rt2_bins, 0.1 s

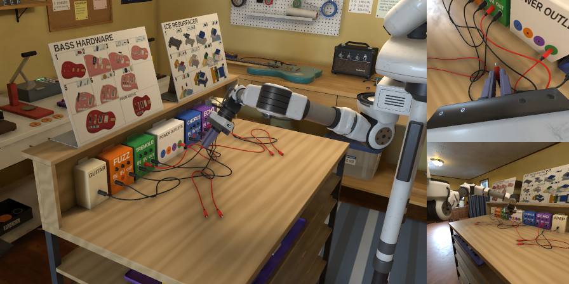R 810 80 944, 34 51 -79, 83 -56 0, 10. Base. Camera 59 1397 1600, 44 -81 -39, -87 -49 3

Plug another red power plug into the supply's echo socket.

0 133 128 127 129 128 101 254 128 128 128
